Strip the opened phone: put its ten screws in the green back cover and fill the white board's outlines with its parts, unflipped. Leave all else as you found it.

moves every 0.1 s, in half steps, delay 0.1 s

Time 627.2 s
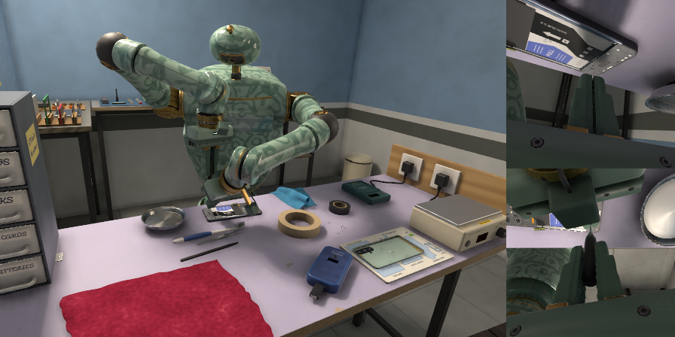C520 R475575441500600500423500437011e409500465 L474599442457573553423500437000e551543461

hold
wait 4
L516490482500500500510
L533482465
L534482461
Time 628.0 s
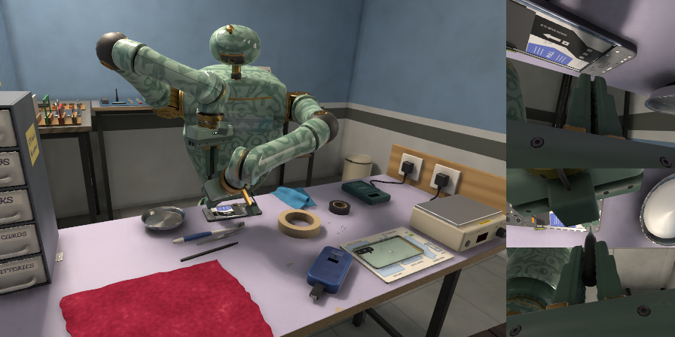C520 R475575441500600500423500437011e409500465 L476598441457573553423500437010e551543461

L528486469
L515490484
L504496496
hold
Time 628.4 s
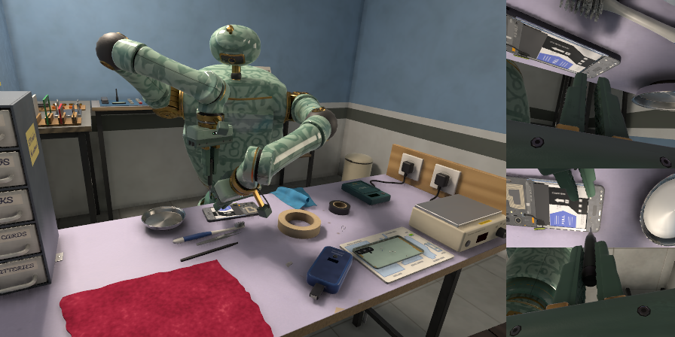C520 R475575441500600500423500437011e409500465 L481595434457573553423500437010e550541461

hold
R496514504
R491530508
R491532508
R493524507500502500500
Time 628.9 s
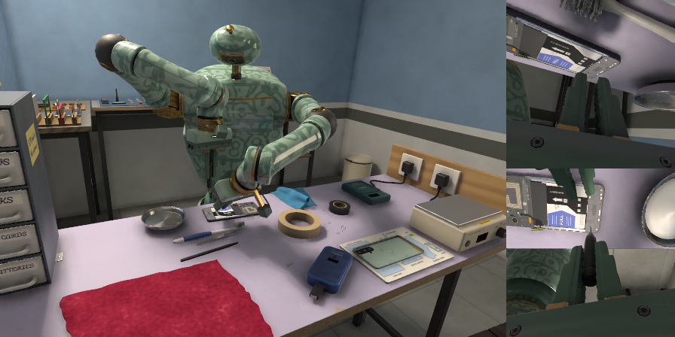C520 R474578442500600500423500437011e409502464 L481595434457573553423500437010e549541461

R496514504
hold
hold
hold
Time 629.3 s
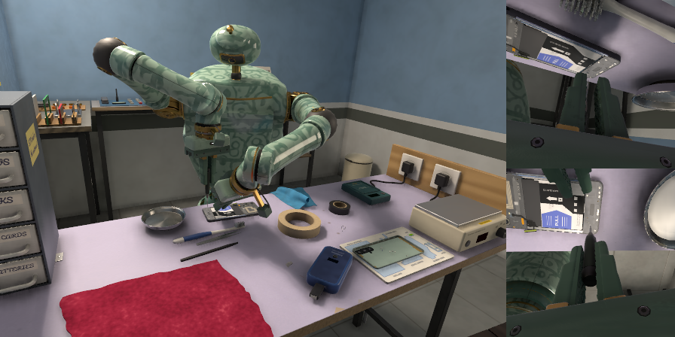C520 R473582442500600500422500437011e408503463 L481595433457573553423500437010e549541461

R501502501497500500500
R501506501
R501508501500500500500
R501506501
R503502500
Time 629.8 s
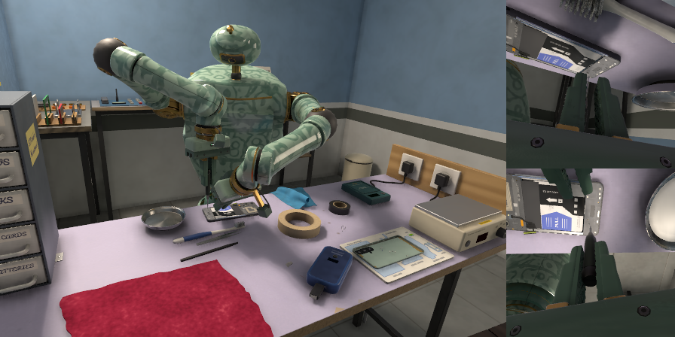C520 R473583442500600500422500438011e408504463 L481595434457573553423500437010e549541461

hold
hold
R501500501
hold
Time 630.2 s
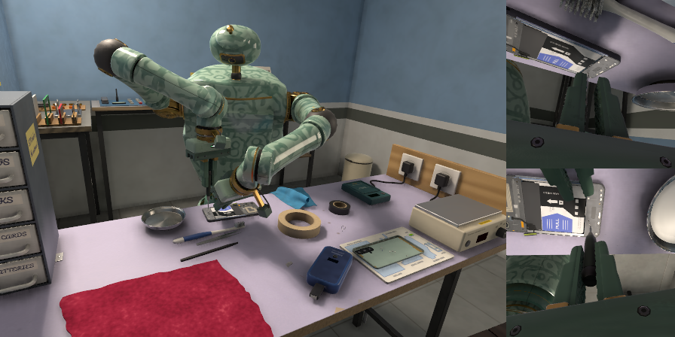C520 R473583442500600500422500438011e409504463 L481595434457573553423500437010e549541461

R501498501
hold
R500496500
R500496500
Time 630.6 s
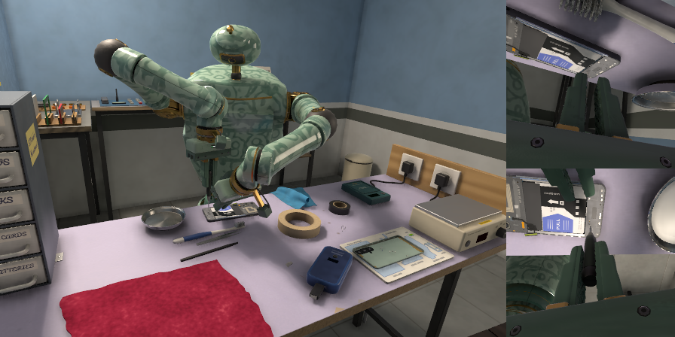C520 R474584442500600500422500438011e409504463 L481595434457573553423500437010e549541461

R500494503
R500492503
R499490501
R500490500
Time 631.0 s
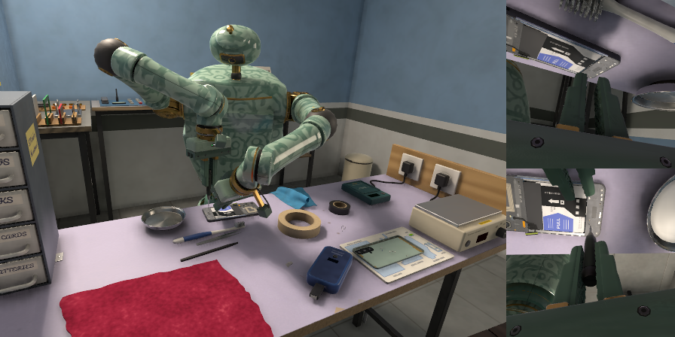C520 R474583442500600500422500438011e409504463 L481595434457573553423500437010e549541461

R501488501
R501486501
R499486501
R499488501
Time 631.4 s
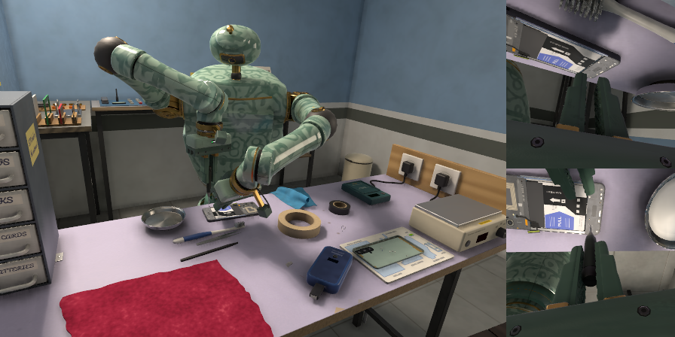C520 R474580442500600500422500437011e409503464 L481595434457573553423500437010e549541461

R501490501
R501494501
hold
R499498501
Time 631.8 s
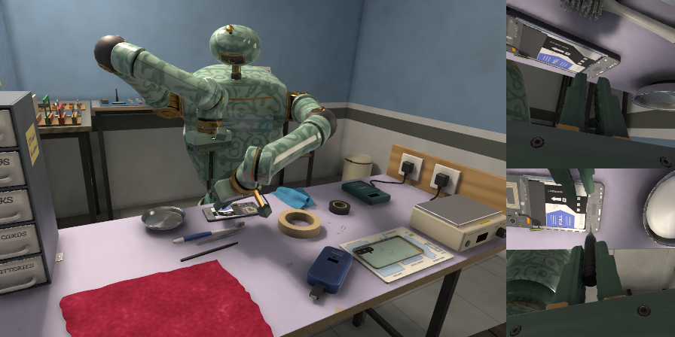C520 R474578442500600500422500438011e408502464 L481595434457573553423500437010e549541461

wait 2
L485510519
R501498501 L471520537
L471516537
L476508530
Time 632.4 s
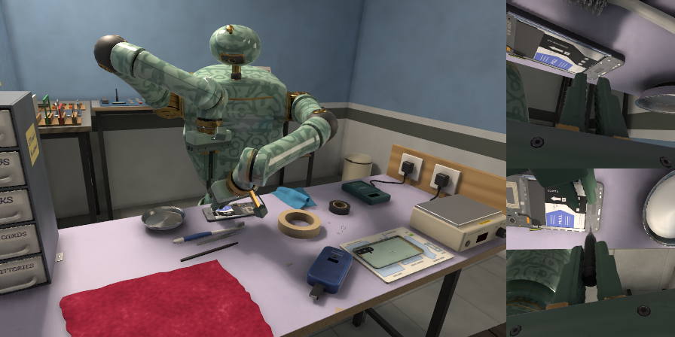C520 R474578442500600500422500438011e408502464 L478598437457573553423501437010e550543461

L479504525
L482502522
L491500514
L497498506
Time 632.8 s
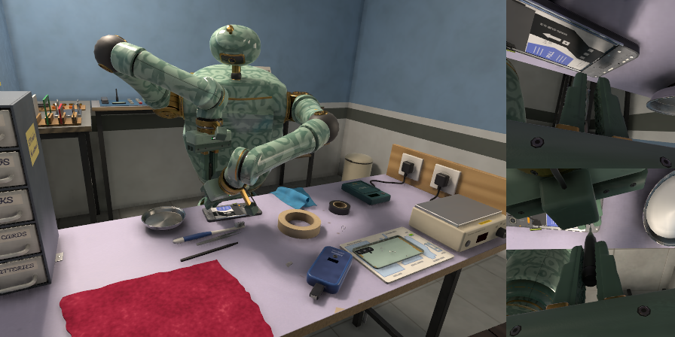C520 R474578442500600500422500438011e408502464 L474599443457573553423500437010e551544461

hold
hold
L501500501500500500497
hold
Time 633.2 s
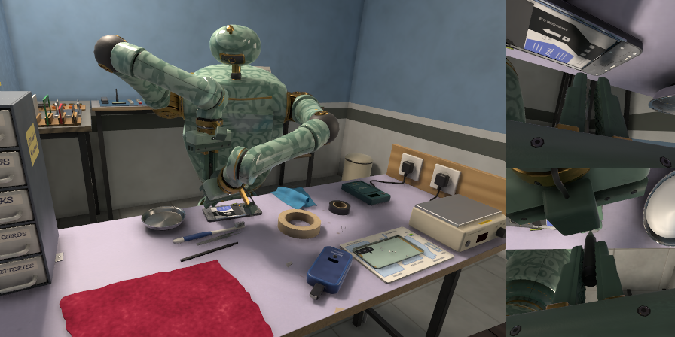C520 R474578442500600500422500438011e408502464 L473599444457573553423500437010e551544461

L500498500500500500497
hold
hold
hold
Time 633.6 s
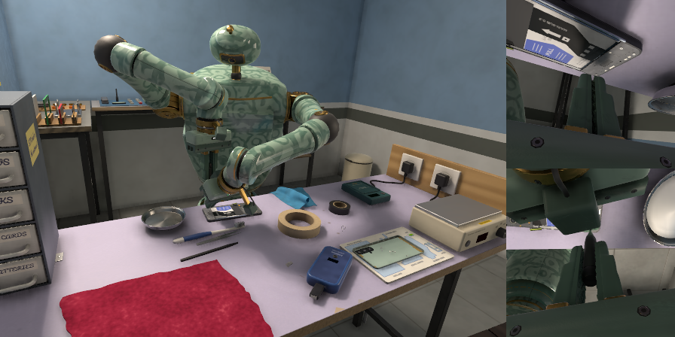C520 R474578442500600500422500438011e408502464 L473599443457573553423500437001e551544461

R500494500
R500488500 L500500503500500500509
R500482500
R499480501
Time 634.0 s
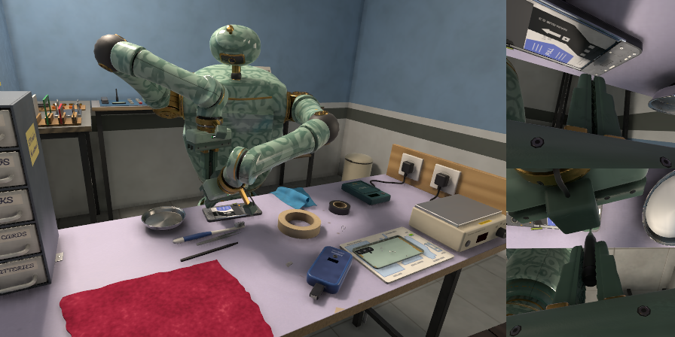C520 R474577442500600500422500437011e408501464 L473599444457573553423500437002e551544461

L501498501500500500509
R500496503
hold
R501498501
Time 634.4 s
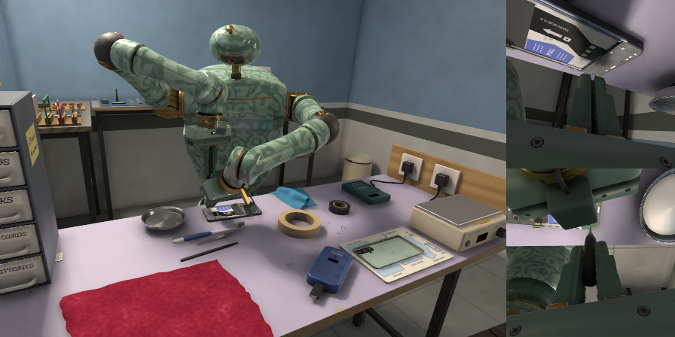C520 R474575442500600500422500438011e408500465 L473599444457573553423500437002e551544461

hold
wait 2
L515478487
L532458473499500499500
L556452463494500497500
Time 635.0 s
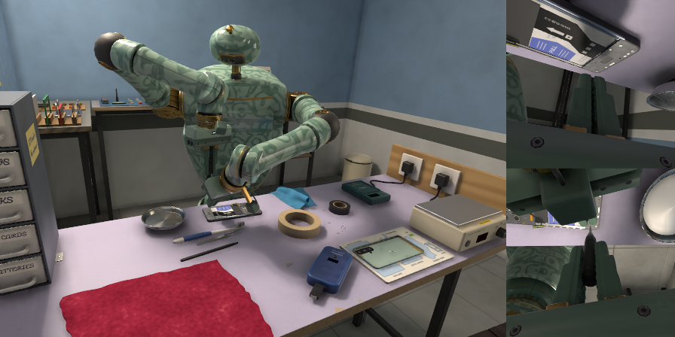C520 R474575442500600500422500437011e408500465 L476596441457573553423500436002e552543461

L574458460490500492500
L591476463486500488500
L601494468482500486500
L605502472481500485500
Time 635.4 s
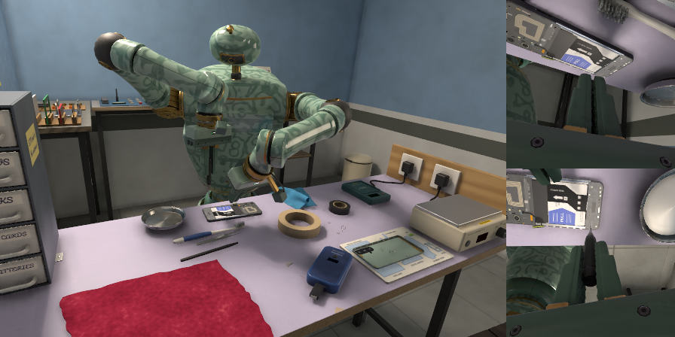C520 R474575442500600500422500437011e408500465 L493589433461580546423500436002e559535462

R500498503500506500500 L605502472482500484500
R499498501500532500500 L603502471481500482500
R499498501500562500500 L605502469480500483500
R497498503499588499500e504492504 L606504471480500483500
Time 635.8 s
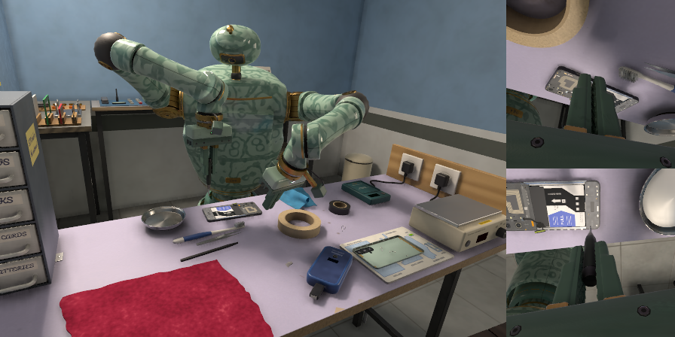C520 R474575442500600500412500452011e408500465 L516590426471590533423499436002e571529466

R497498503497606500500 L606504471481500485500
R496498504499612499500 L605502469480500483500
R496500504499612499500 L605502469480500483500
R497502503499614499500 L603500471481500482500
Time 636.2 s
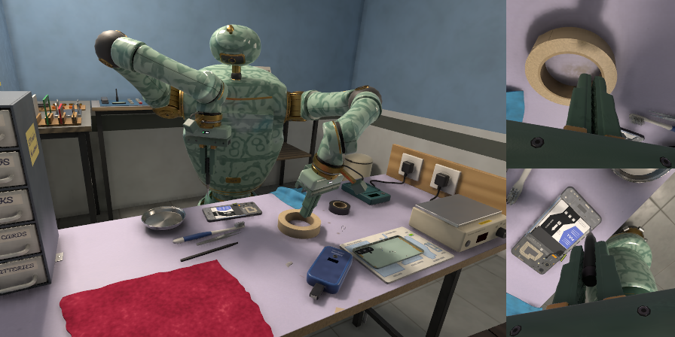C520 R473575443500600500404500528011e408499466 L539591418482596519423498436002e582526471

R498504504499614499500e503494503 L605500469480500483500
R497506503499612499500 L605500469481500485500
R497504503499614499500 L605500469481498485500
R497506503499614499500 L606502471480498483500
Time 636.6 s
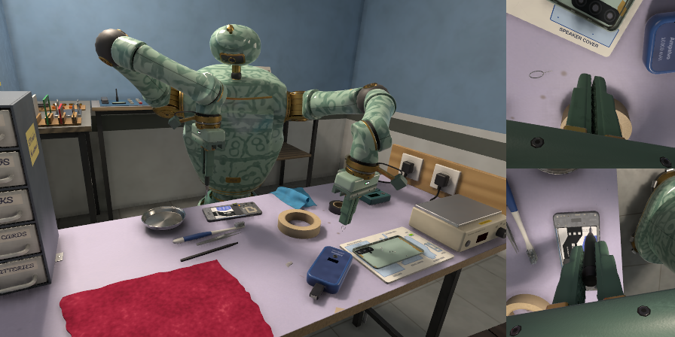C520 R473576443500600500458500591011e408498467 L562592411493600505423497436002e589524476

R497506503499614499500e500492506 L603506471480500483500
R497506503499614499500 L595524473485500487500
R497504503499614499500 L580542475490500492500
R496506501499614499500 L556546481
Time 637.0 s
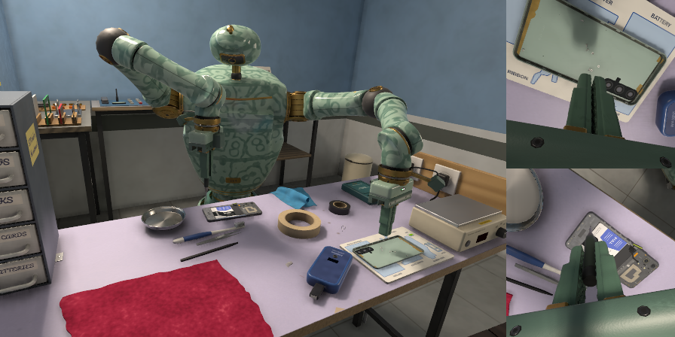C520 R472577443500600500542500591011e409497467 L583596404502600492423497437002e595526479

R497506503499614499500e504492504 L533538492497500497500
R497504503499614499500 L513522496
R496504504499614499500e501502499 L504506499
R497506503499614499500e495510494
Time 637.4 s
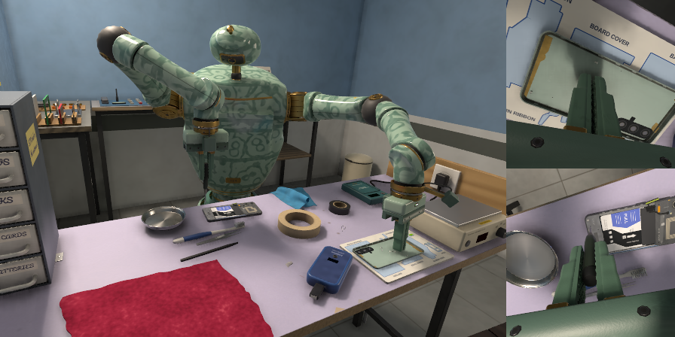C520 R472579444500600500596500527011e409496468 L590603402504599490423497437002e595532478

R497506503499614499500
R497504503500612500500
R497502503500614500500
R499502501499614499500
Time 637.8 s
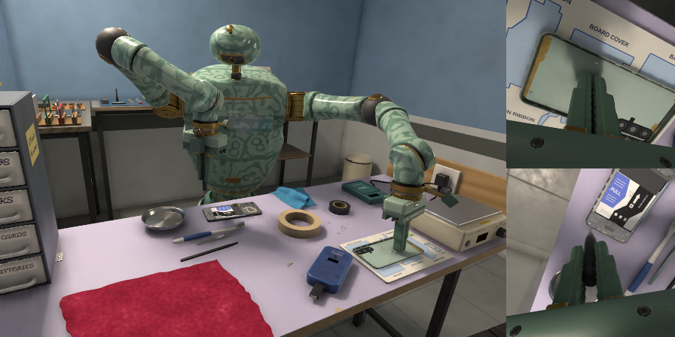C520 R471580444500600500583500445011e408497467 L590603402504599490423497437002e595532478

R500502503499614499500e501502499
R500502503499612499500e496508496
R497502503499606499500
R497502503500586500500
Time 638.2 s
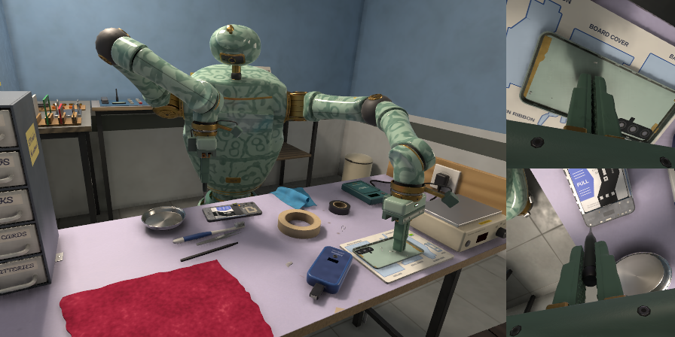C520 R471581444500600500513500401011e408497467 L590602402504599490423497437002e595532478

R499500501500560500500
R500500500500532500500
hold
hold
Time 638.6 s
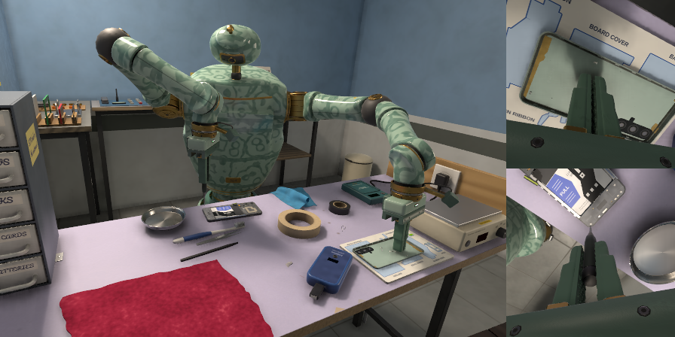C520 R471581444500600500475500403011e409497467 L590602402504599490423497437002e595532478

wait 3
L499498501
hold
hold
L500498503500500500510
hold
hold
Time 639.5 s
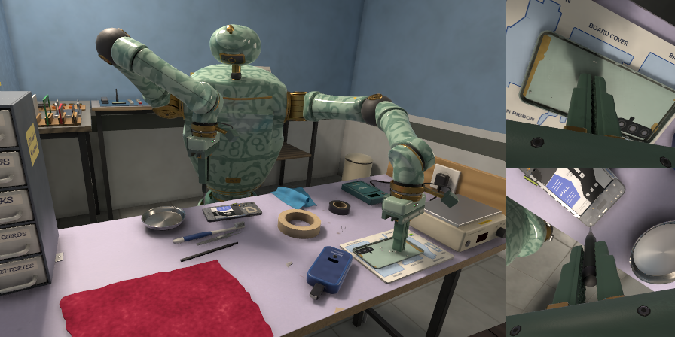C520 R471582444500600500475500403011e409497467 L590602402504599490423497437004e595532478

L500498500
hold
hold
L499496501
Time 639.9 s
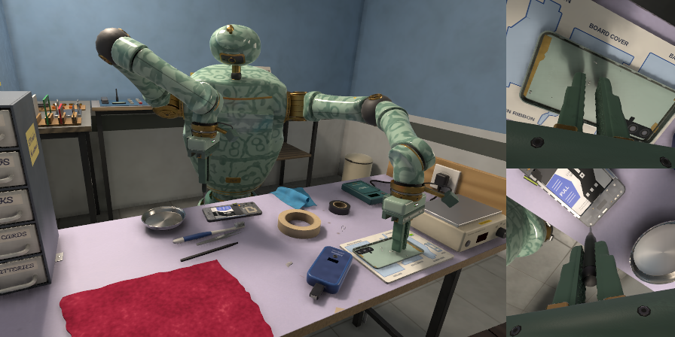C520 R471582444500600500475500403011e409497467 L590602402504599490423497437012e595532478

L499490501
L500482503
L501468501
L501458501
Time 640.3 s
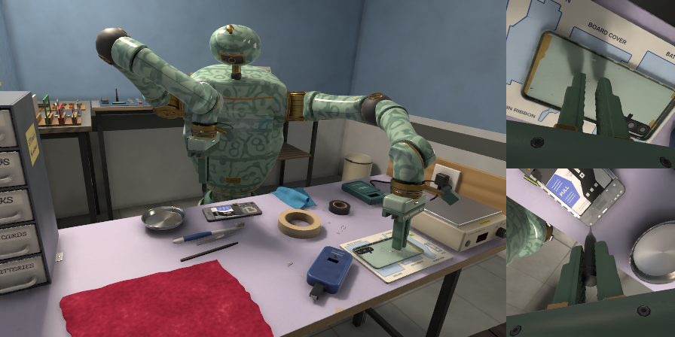C520 R471582444500600500475500403011e409497467 L590601402504599490422497437012e595531478

L499468501
hold
hold
hold
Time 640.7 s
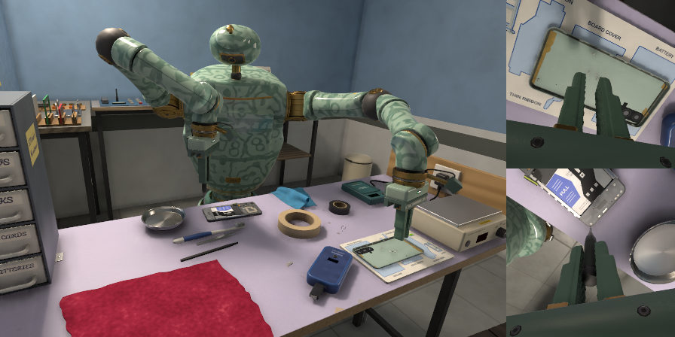C520 R471582444500600500475500403011e409497467 L590595402504599490423497437012e595528479

R499504501
R499508501
R499510501
R500506500
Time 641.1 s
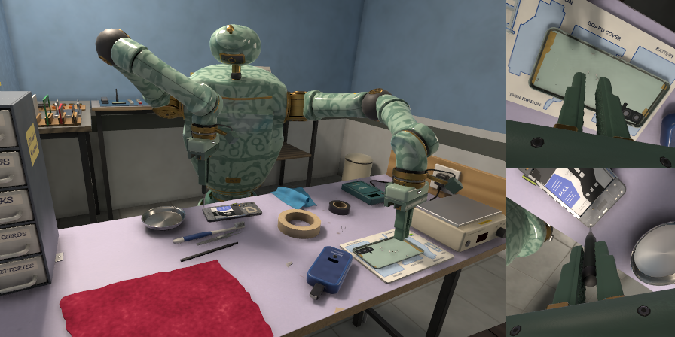C520 R470583444500600500475500403011e409498467 L590595402504599490423497437012e595528479

R500502500
hold
hold
R499496501
